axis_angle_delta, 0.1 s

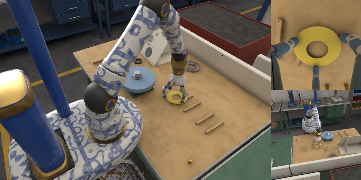R 493 53 21, 1 -15 -99, 14 98 -15, 96, tips 0 -48 146, 55 31 147, -49 29 146. Base. Camera -72 -432 759, 38 61 -70, 85 -53 0

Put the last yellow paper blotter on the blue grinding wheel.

position: 0.0 0.0 -0.1; rotation: 0.14 0.98 -0.12 0.2; gripper: 7.9; thumb: 0.0 0.4 0.0; index: -1.1 -0.6 0.1; middle: 1.3 -0.8 0.0
base: 0.0 0.0 0.0
